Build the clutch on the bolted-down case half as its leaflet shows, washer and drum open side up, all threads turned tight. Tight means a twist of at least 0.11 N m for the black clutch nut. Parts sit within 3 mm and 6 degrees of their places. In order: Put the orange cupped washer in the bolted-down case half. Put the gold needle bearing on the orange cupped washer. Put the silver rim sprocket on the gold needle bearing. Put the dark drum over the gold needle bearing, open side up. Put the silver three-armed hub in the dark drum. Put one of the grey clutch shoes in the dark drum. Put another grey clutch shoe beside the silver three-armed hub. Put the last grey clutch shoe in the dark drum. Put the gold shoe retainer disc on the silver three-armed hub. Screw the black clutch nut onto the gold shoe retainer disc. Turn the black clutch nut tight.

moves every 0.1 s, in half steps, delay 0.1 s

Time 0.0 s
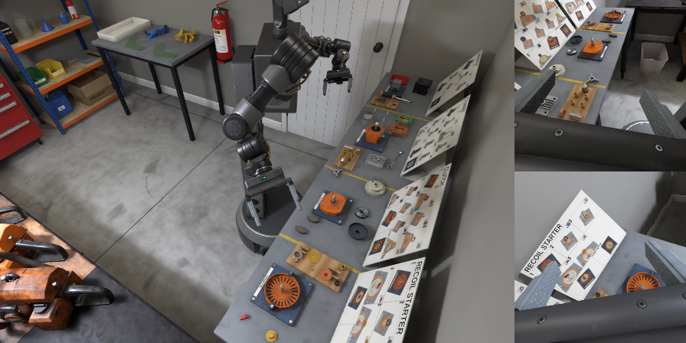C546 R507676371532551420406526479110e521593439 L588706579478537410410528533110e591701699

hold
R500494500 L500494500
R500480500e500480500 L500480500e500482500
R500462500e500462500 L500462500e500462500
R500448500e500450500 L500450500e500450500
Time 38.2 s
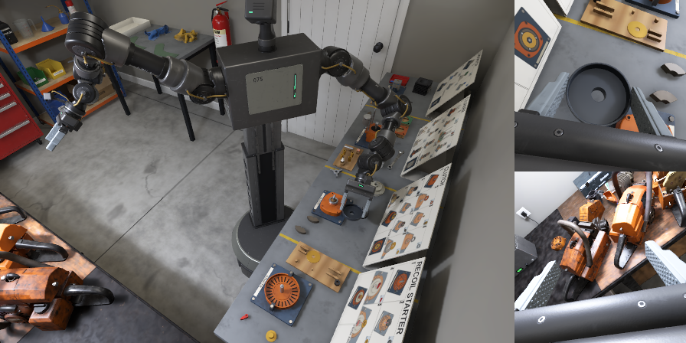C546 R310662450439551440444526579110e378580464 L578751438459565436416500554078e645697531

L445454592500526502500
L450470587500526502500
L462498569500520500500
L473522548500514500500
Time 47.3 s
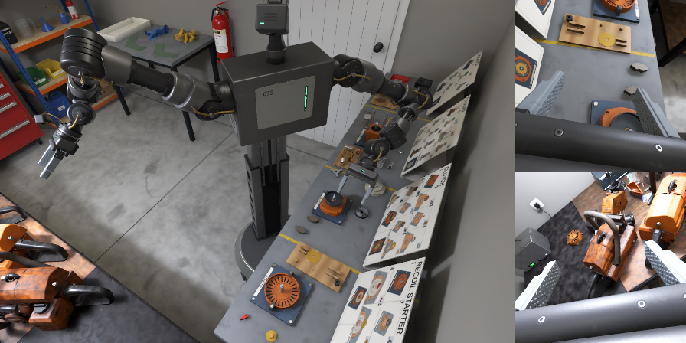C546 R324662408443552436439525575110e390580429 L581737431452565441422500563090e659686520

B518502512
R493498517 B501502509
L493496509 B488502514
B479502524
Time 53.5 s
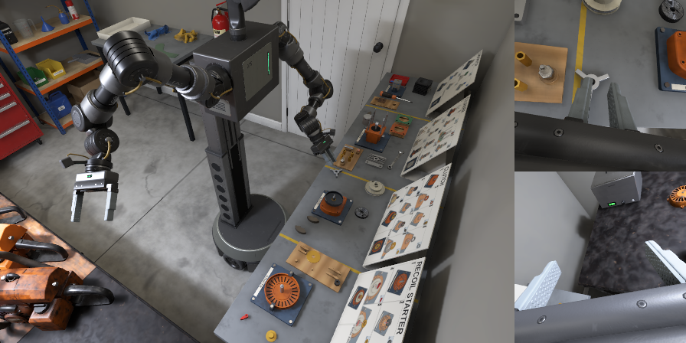C546 R381662365496551414405526520110e421580422 L578763512554574460440500420022e577713598

L497524514e496502491
L497516508500498500500e489510505
Le498502501
hold
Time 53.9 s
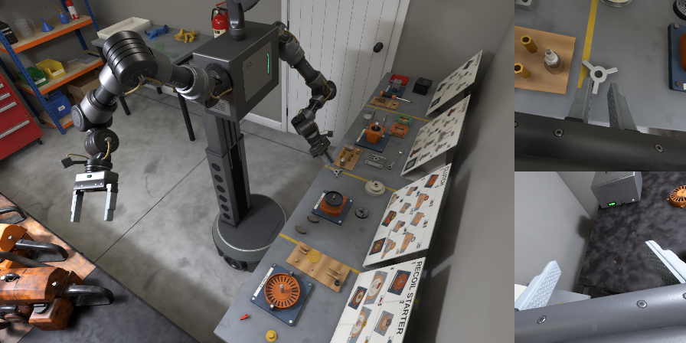C546 R381662365496551414405526520110e421580422 L578765514554574461442500419022e577714597

hold
L504498498498500496500
L506498498495502493500
L511500495490502485500
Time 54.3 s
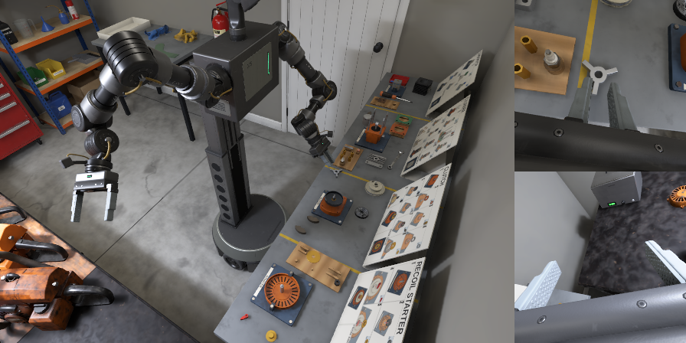C546 R381662365496551414405526520110e421580422 L578765513556573459441500419022e578712595

L515504494485504480500e495502476
L516514491485504480500e477518496
L511532495490502485500e471526518
L506540498494502490500
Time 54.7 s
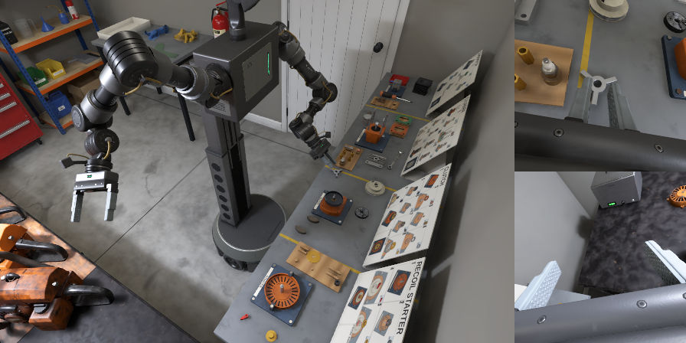C546 R381662365496551414405526520110e421580422 L581769512563561452440500420022e575714594

L503540501
L500530500
L500520500
hold
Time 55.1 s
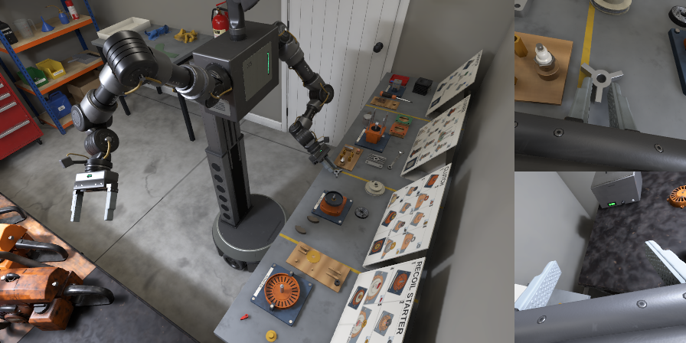C546 R381662365496551414405526520110e421580422 L581774512564559451439501421022e573716595

hold
hold
L501500502500500500479
hold
hold
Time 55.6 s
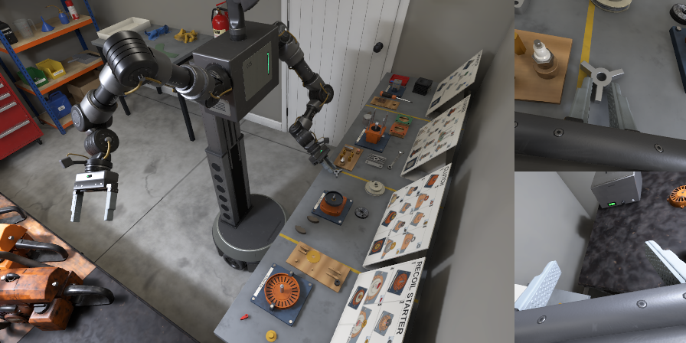C546 R381662365496551414405526520110e421580422 L581775512564559451439501421011e573716596

hold
hold
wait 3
L500484500
L499468498
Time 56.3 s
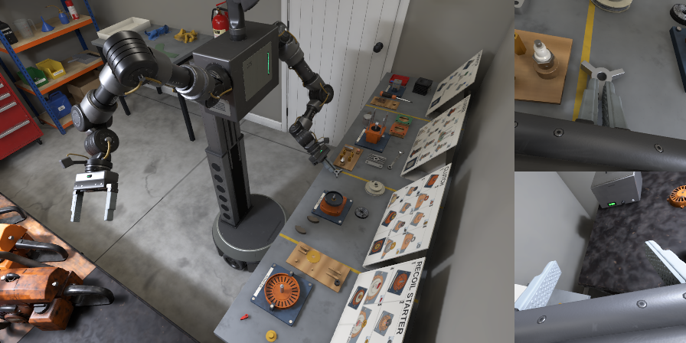C546 R381662365496551414405526520110e421580422 L581774512564560451439501421007e573716596

L497448482500508500500
L493442462500518500500
L491446441500530500500
L487458430498536501500
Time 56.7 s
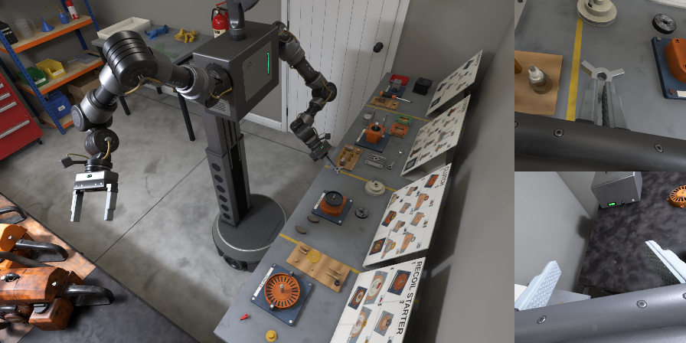C546 R381662365496551414405526520110e421580422 L580763504557560444429501430007e579712594

L485462426498540501500
L484460424498542501500
L483458425501542502500
L481458428501542502500e537456485
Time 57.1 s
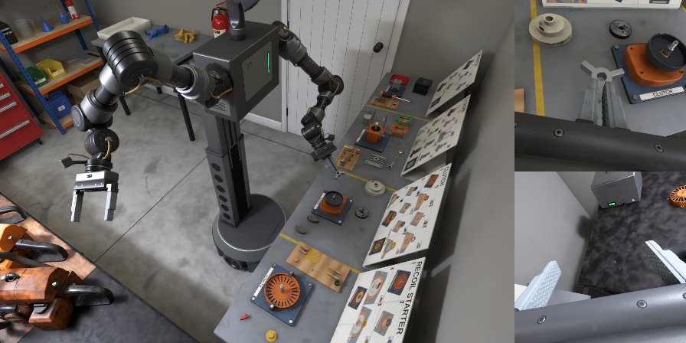C546 R381662365496551414405526520110e421580422 L577756491542559431414501448007e586705595

L483456427501542502500
L483458427501542502500
L483464427501542502500
L483468427501542502500
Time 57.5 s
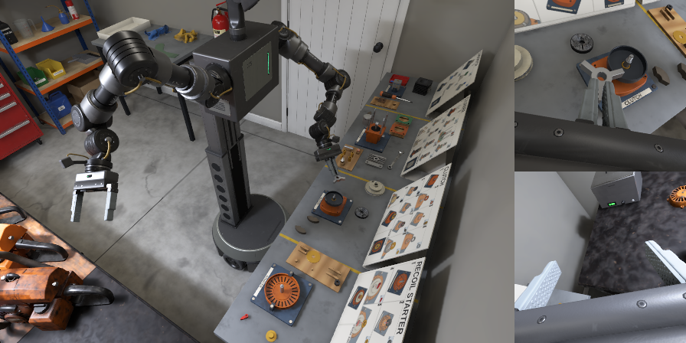C546 R381662365496551414405526520110e421580422 L573748475519560422403500477007e592696588

L483478427500542500500
L483490431500540500500
L486506445498532501500
L490518459499524503500
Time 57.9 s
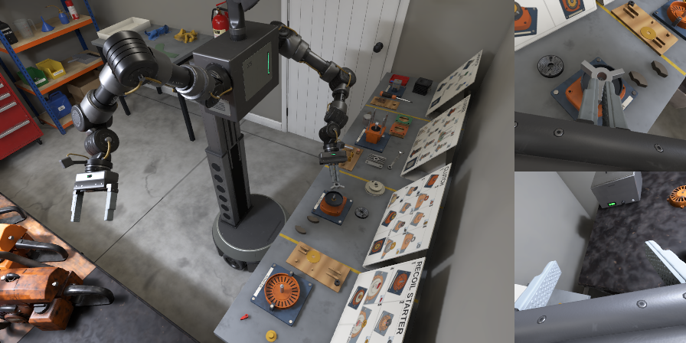C546 R381662365496551414405526520110e421580422 L571747462499560420400500501007e594690578

L494528479500514500500
L497528493
L498520501
L501508502
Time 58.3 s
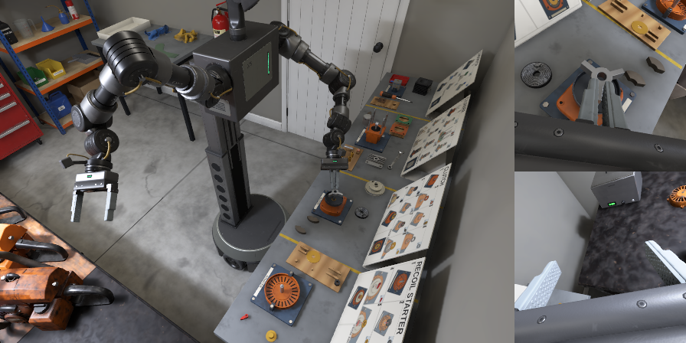C546 R381662365496551414405526520110e421580422 L570751460495560420400500506007e592691574

hold
hold
L500502500498498501500
L498506501
L498516501
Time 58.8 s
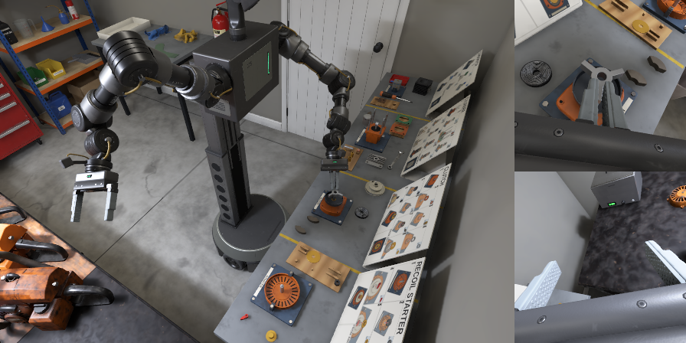C546 R381662365496551414405526520110e421580422 L570752460496559420400500505007e591692575

L498524501
L500526500
L501522502
L500512500
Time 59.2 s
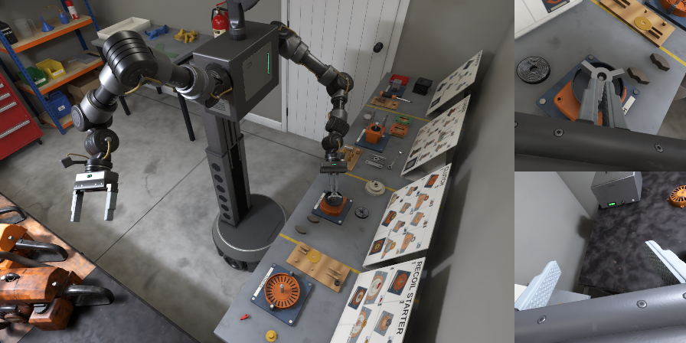C546 R381662365496551414405526520110e421580422 L570756460496559419400500505007e590695575

hold
hold
hold
hold
hold
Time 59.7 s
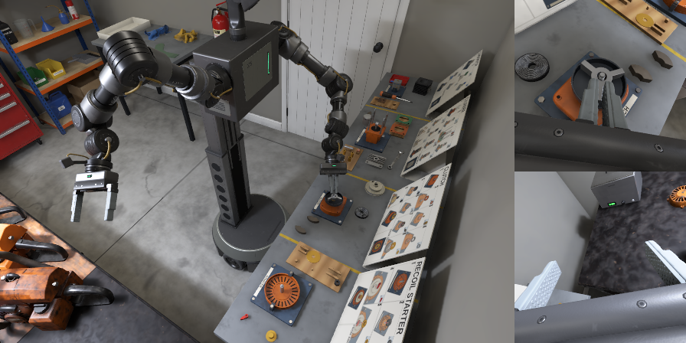C546 R381662365496551414405526520110e421580422 L570757460496559420400500505007e589695574

hold
L500496500
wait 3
L500504500
L500510500
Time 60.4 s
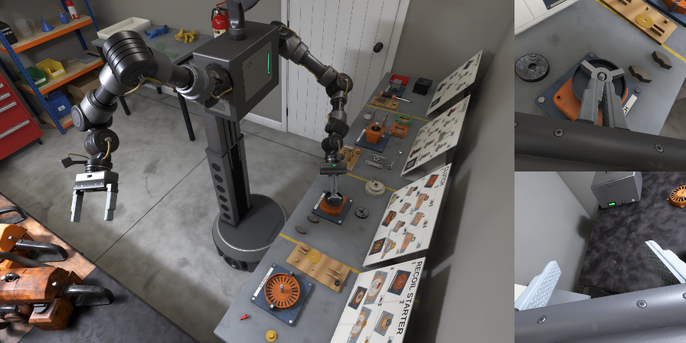C546 R381662365496551414405526520110e421580422 L570757460496559420400500505007e589695574

L498514501
L498512501500500500510
hold
L500504500
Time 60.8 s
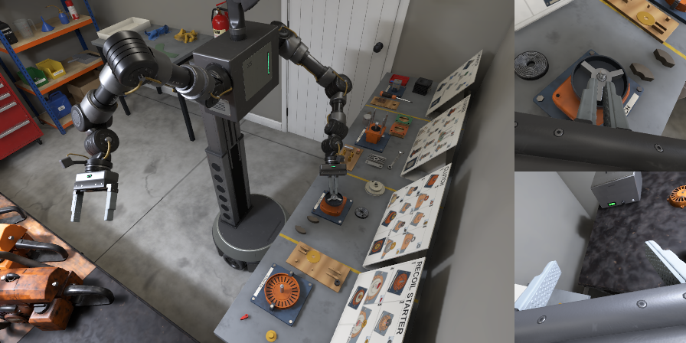C546 R381662365496551414405526520110e421580422 L570759460496559420400500505017e588696574

hold
hold
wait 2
L500484500
L502466506500500500540
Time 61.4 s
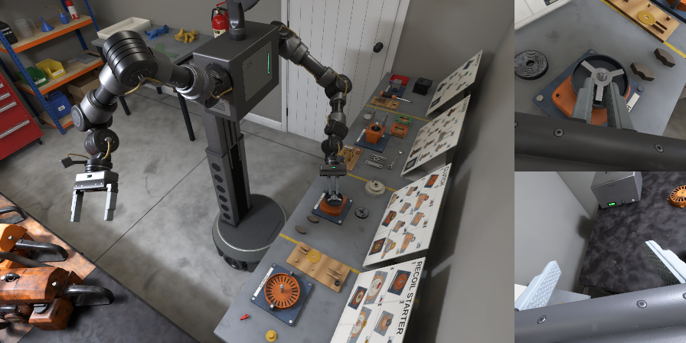C546 R381662365496551414405526520110e421580422 L570760460496559420400500505017e589696574

L514456529500496500540
L529460560500490500540
L544476588500484500540
L550490603500482500534
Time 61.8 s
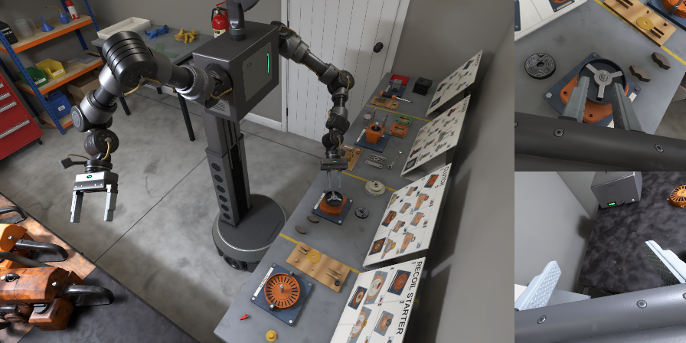C546 R381662365496551414405526520110e421580422 L574751470501559420400500499051e594692585

L550502612500482500500e517492605
L543502612500482500500e511490608
L534504616500482500500e502494611
L523502616498482501500e492496613
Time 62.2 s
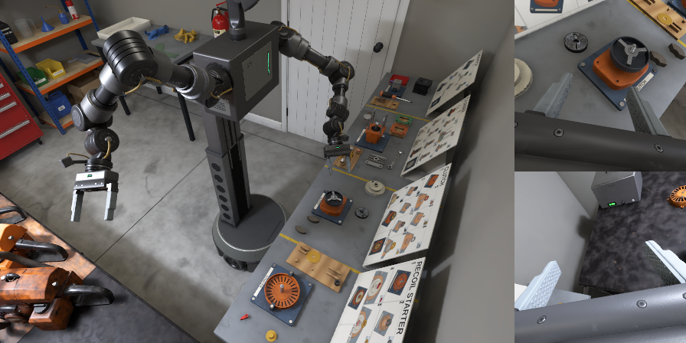C546 R381662365496551414405526520110e421580422 L583752492511560420401500487071e596691606

L514502620498482501500
L506502621500482500500
L500504623500484500500
L495502621500484500500
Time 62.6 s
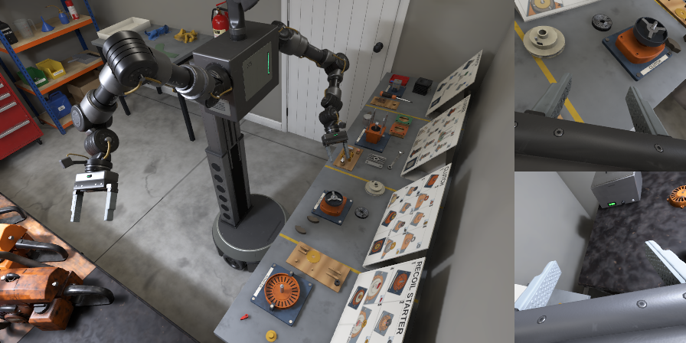C546 R381662365496551414405526520110e421579422 L585752515520559422403500475071e592690628

L492502620499484498500
L492502618499484498500
L497504620500484500500
L505502619498484501500e464462586
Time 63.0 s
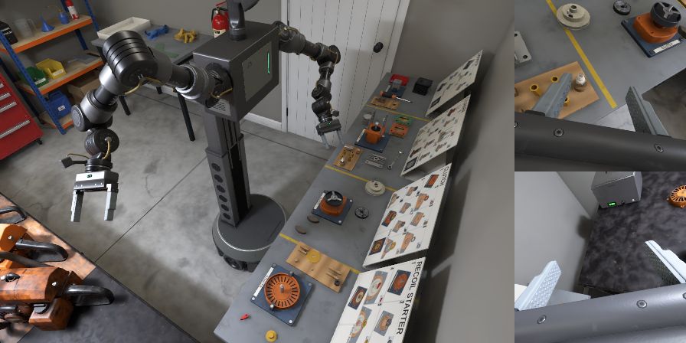C546 R381662365496551414405526520110e421579422 L583752536527559424406500466071e584686648

L519502617498482501500
L533502618499482498500
L544502614499482498500
L553502610499480498500
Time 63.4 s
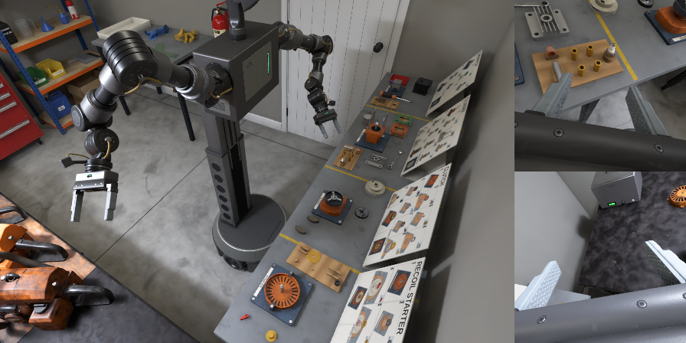C546 R381662365496551414405526520110e421579422 L589753562537559428411500454071e578676663

L563502606500480500500
L569502601500480500500
L577500598500480500500
L581502594500480500500
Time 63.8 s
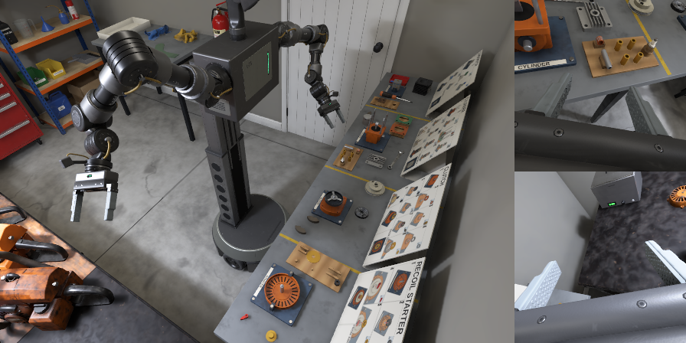C546 R381662365496551414405526520110e421579422 L600753580546558433417500444071e574666671

L586502590500480500500
L589502587500480500500
L590500584499480498500
L591500582499480498500
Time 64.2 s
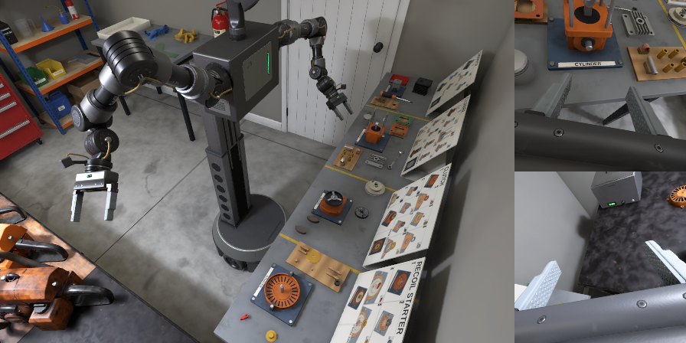C546 R381662365496551414405526520110e421579422 L619753599555558440427500432071e573660674

L590500582500480500500
L592500584500480500500
L593500585502480499500
L591502582502482499500
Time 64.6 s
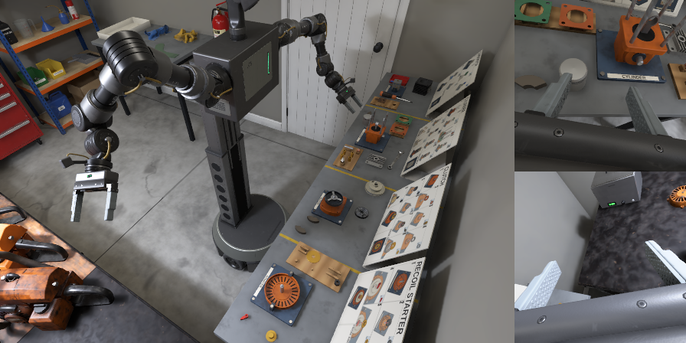C546 R381662365496551414405526520110e421579422 L635753614562558447435499424071e573658674

L585504576500482500500e513508488
L574512565500484500500
L547522541
L518530518
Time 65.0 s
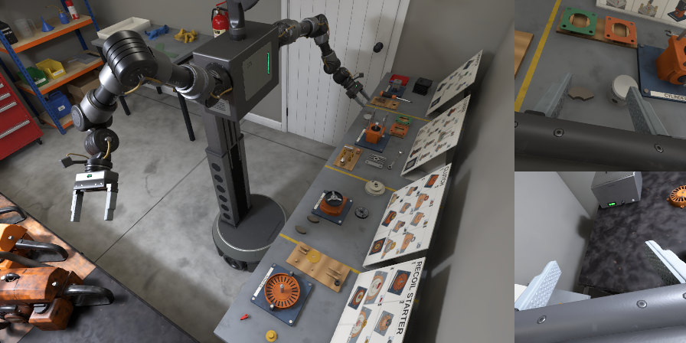C546 R381662365496551414405526520110e421579422 L651755628567558454443500418071e575661672

L502524504
hold
L498502501500498500500
hold
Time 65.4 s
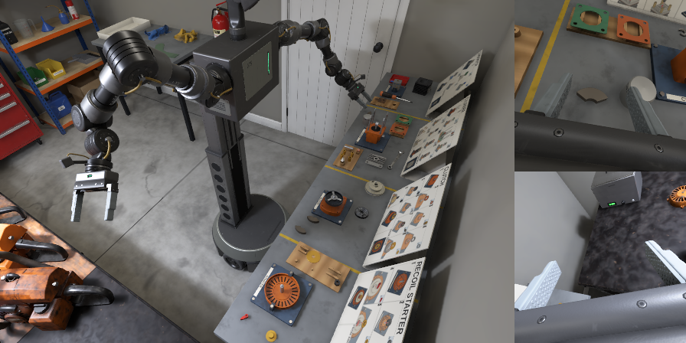C546 R381662365496551414405526520110e421579422 L652759629567558454444500417071e575663670

hold
L506512498
L510526494499500498500
L518544491
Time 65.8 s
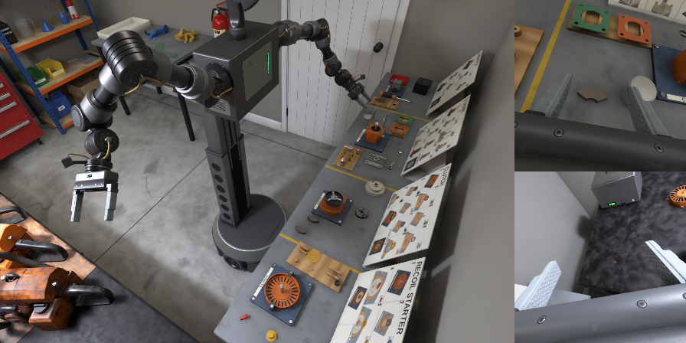C546 R381662365496551414405526520110e421579422 L652760629568558455445500417071e576666669

L521554489501498497500
L518556491
L510550494
L504536498
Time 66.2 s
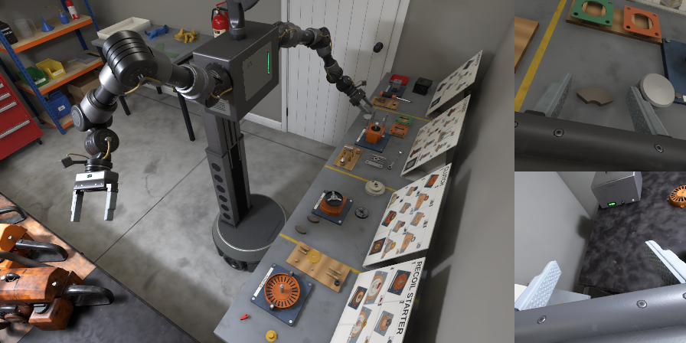C546 R381662365496551414405526520110e421579422 L656771627569557455445501416071e577676663

L502522499
hold
hold
hold
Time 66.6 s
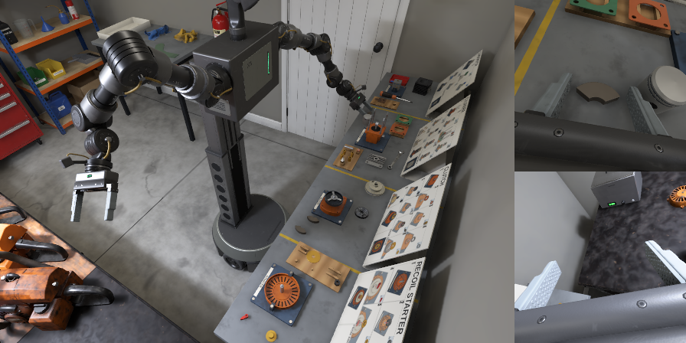C546 R381662365496551414405526520110e421579422 L656774627569557455445501416071e577679661

L500500500500500500460
L500500500500500500460
L498500501500500500460
L498500501500500500460
L500500500500500500460
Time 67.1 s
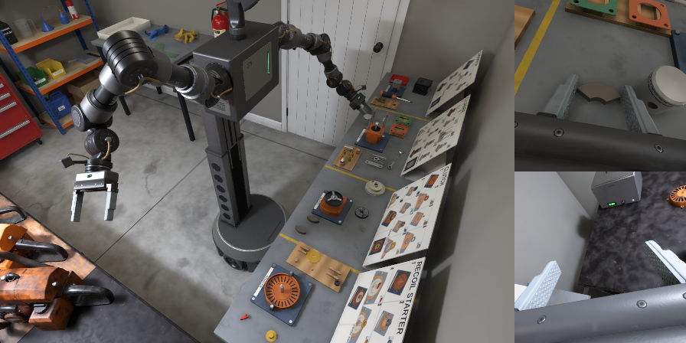C546 R381662365496551414405526520110e421579422 L656774627569557455445501416056e577679661

L500500500500500500490
L500500500500500500490
L500500500500500500490
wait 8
L500484500
L500464500
L501432502
L499410498
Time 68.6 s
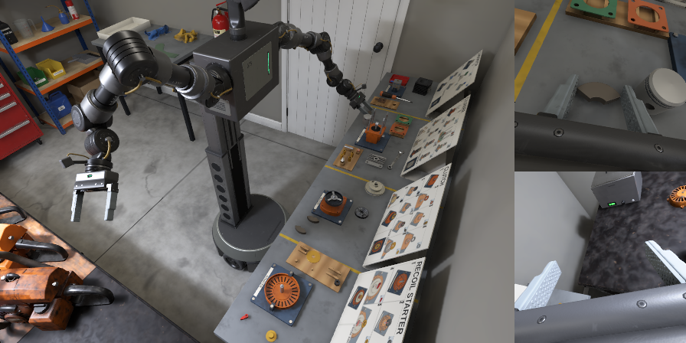C546 R381662365496551414405526520110e421579422 L656770627569557455445501416056e577673664

L487396488498502501500
L472398473498506501500
L447426448500512500500
L426460429500516500500
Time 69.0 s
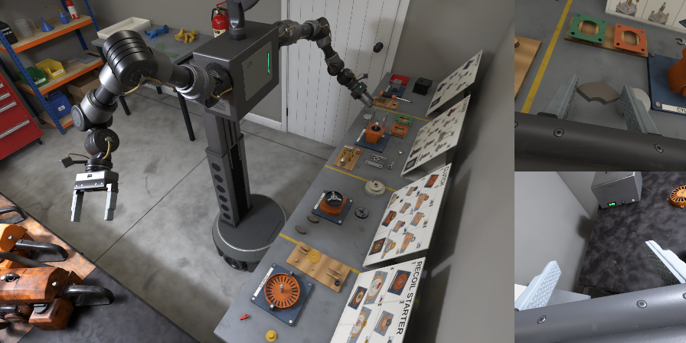C546 R381662365496551414405526520110e421579422 L652751624568557454444500417056e574657673

L412486417500518500500
L409496414498520501500
L409498414498520501500
L408500412500520500500
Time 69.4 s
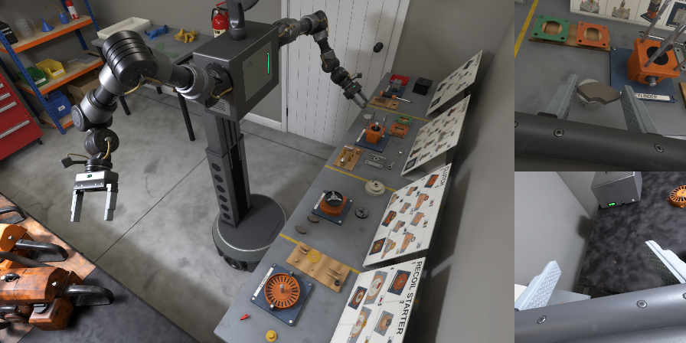C546 R381662365496551414405526520110e421579422 L636748608562557446434501425056e573656674

L411498413500518500500
L409498414500518500500
L411498413498518501500e511526485
L414498410498520501500e517530478
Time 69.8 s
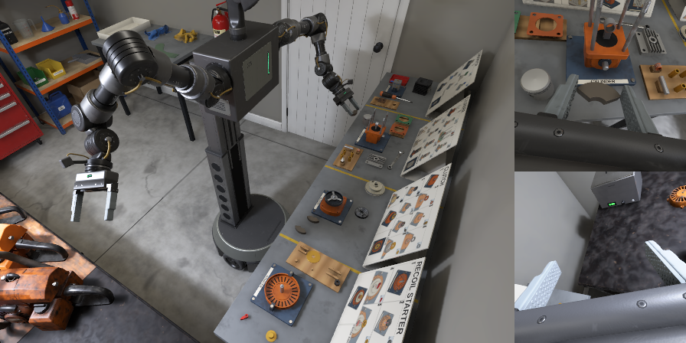C546 R381662365496551414405526520110e421579422 L618747591555557439426501433056e574660673

L417498406500520500500
L420498403500520500500
L425498401500520500500
L430498397498520501500
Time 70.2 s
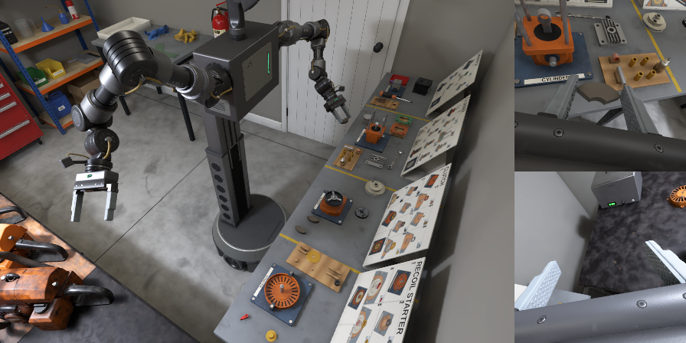C546 R381662365496551414405526520110e421579422 L602747573547557433418501443056e577668667

L433498393500520500500
L439498391500518500500
L443496387500518500500
L449498385498518501500e532556420
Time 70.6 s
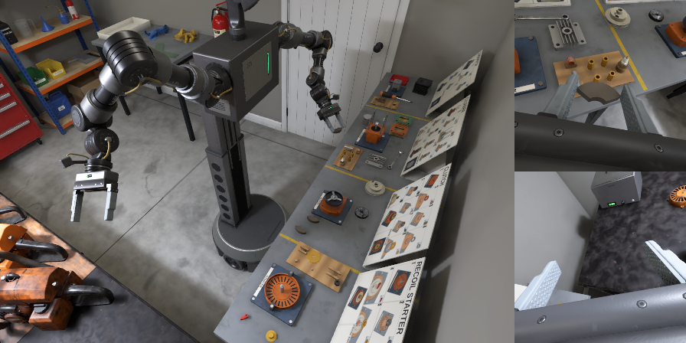C546 R381662365496551414405526520110e421579422 L589747552538557427411501454056e581681656

L455498384500520500500e534550413
L460498385500520500500e533544407
L465496382500518500500e531538401
L469496381500518500500e533528394
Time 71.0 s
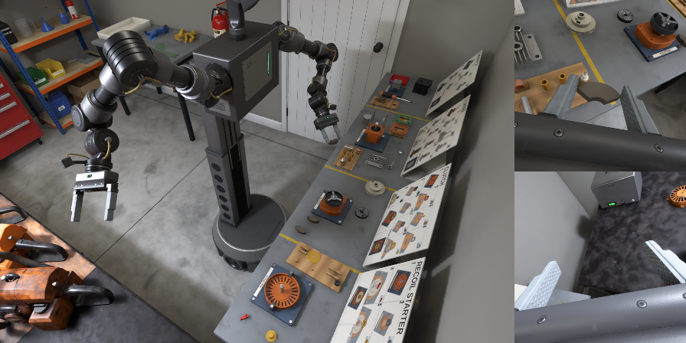C546 R381662365496551414405526520110e421580422 L581746529528557423406501466056e587690638

L473498379500518500500e533520390
L478498382500518500500
L482498382501516502500
L486496380501516502500
